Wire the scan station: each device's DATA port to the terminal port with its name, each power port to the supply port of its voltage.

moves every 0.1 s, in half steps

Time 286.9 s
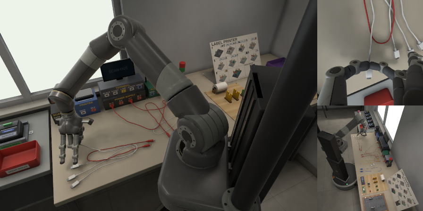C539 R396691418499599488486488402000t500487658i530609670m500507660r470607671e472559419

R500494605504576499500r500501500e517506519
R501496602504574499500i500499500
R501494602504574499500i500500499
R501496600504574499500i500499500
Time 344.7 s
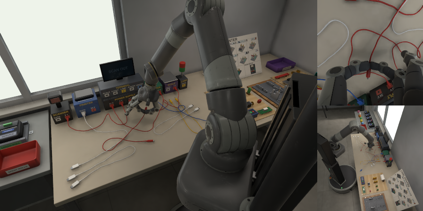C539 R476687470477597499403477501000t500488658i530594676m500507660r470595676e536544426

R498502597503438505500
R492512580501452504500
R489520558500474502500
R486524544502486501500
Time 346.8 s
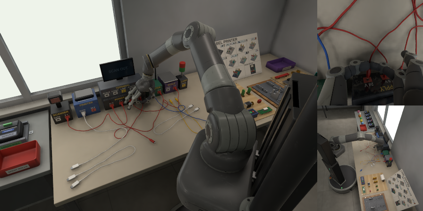C539 R469695500476597489413474459000t500488658i530594676m500507660r470595676e536573443

R495506505
R496506507
R497502507
R499498506
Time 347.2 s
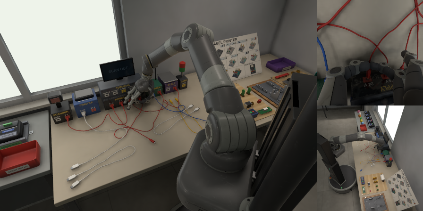C539 R469696501476597489413474459000t500488658i530594676m500507660r470595676e535575444

R499494506500502500500
R499492506
R500490508500502500500
R500490510500504500500
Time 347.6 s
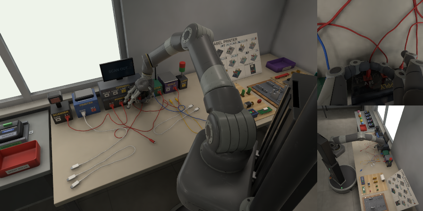C539 R469695501476596489412474460000t500488658i530594676m500508660r470595676e535574443

R499492513
R495494515502500500500
R493496516
R494496518
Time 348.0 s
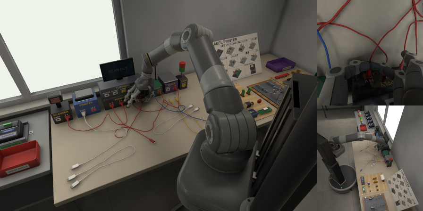C539 R468694502477597489412474461000t500487658i530594676m500508660r470595676e534575444

R495496522
R493496524
R492498520
R491494525
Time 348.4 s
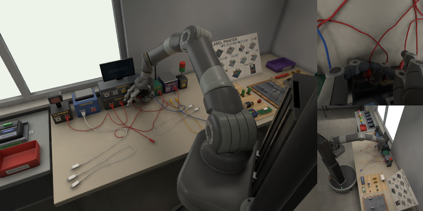C539 R468694504477597488412474461000t500487659i530594676m500508661r470595676e534576444

R490494527
R490494527
R499502502500500500500
hold
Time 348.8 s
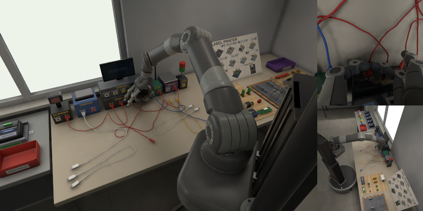C539 R468695504476596489413473458000t500487659i530594676m500508661r470595676e534577444

hold
hold
hold
hold
R498500500
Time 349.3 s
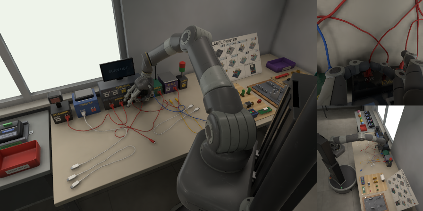C539 R468695504476596488413473458000t500487659i530594676m500508661r470595676e534577444

R500500498t500505497m500493496
Rt500502499m500497499
Rt500499500m500501500
Rt500498500m500502500
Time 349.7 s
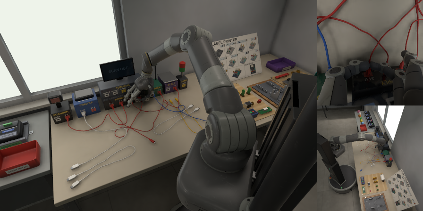C539 R468695504476596488413473459000t500486659i530594676m500508661r470595676e534576444

Rt500496500m500504500
Rt500495500m500505500
Ri500515492m500508500r500516492
Rt500497499i500517491
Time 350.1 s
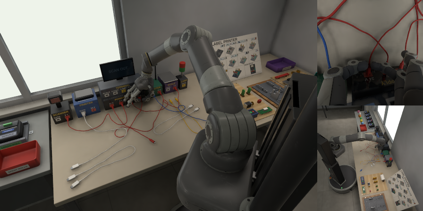C539 R468695504476596488413473459008t500482659i530597675m500513661r470598675e534576444

Ri500517490r500526482
Ri500516489m500501499r500521483
R500494498t500497500i500514490m500503500r500517485
R505472486500508498500t500495500i500510492m500505500r500508493
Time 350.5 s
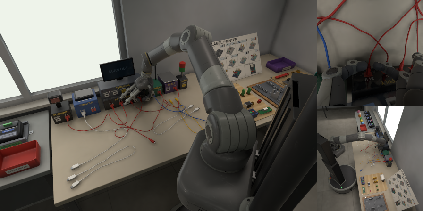C539 R468694504476596488413474459014t500480658i530619661m500518660r470625656e534576444

R510452473500518498500i500505496r500501500
R513456452500540498500i500502498r500497503
R514474435498562499500i500504496r500497503
R514486427495574497500i500503497
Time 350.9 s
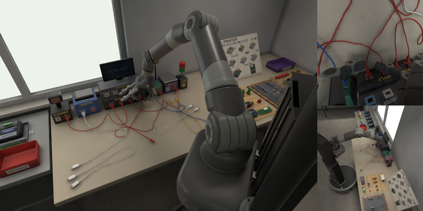C539 R470686494475597495404475487022t500476658i530622659m500522661r470625656e536559437

R513492423495578497500i500503497
R512496419495580497500i500504496
R513498417495582495500
R512498419495580495500
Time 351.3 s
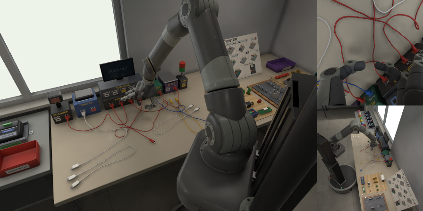C539 R473685477478597507414477547023t500476658i530622659m500522661r470625657e529542423

R510496422497578495500
R512496427497574495500i500503497
R509496432497570497500
R510498436495566497500
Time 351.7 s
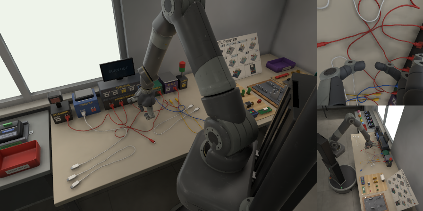C539 R476684461486598515454480586023t500476658i530622660m500522661r470625657e514533406

R508498439495564495500i500505496
R508498439497564495500
R508498437497564495500i500503497
R508498437497564495500
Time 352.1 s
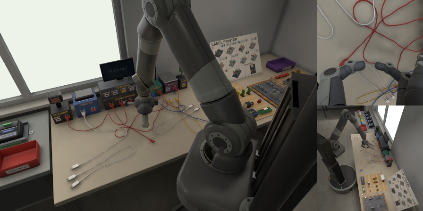C539 R478684447497599516501484599023t500476658i530625657m500522661r470625657e502530391

R508498437497566495500
R509498432497570495500
R509502432497572497500
R507518451497560497500
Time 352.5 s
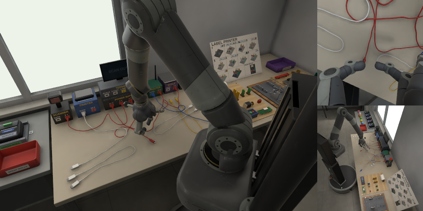C539 R480683432507599513552486584023t500476658i530625657m500522661r470625657e492530375

R504534474497542497500
R500526492498522499500
R500510498
hold
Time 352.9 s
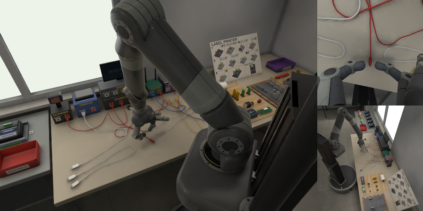C539 R481688429510599510568486572023t500476658i530625657m500522661r470625657e486534374

R500500500500500500500
hold
R500504500m500499500
R503522503500498500500t500502499i500498502m500496498r500499501
